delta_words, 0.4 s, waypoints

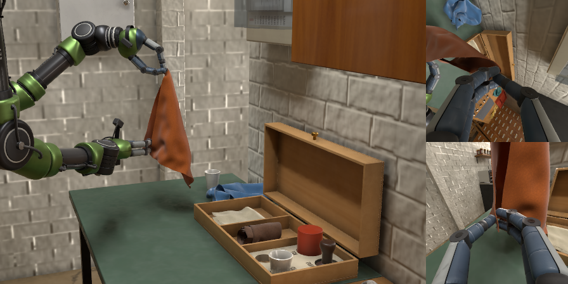R -199 374 1583, 61 9 79, 79 0 -61, 0, tips 0 -10 145, 12 7 147, -12 7 147. L -143 154 1591, 78 62 -12, 61 -79 -10, 0, tips 0 1 144, 12 -4 147, -12 -2 145. Base. Camera 586, 0 23 97, 100 0 0

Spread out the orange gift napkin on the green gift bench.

R right 1t500508500i500494500m500494500 L right 0 open 1t500479487i500519490m500516491 B500500500
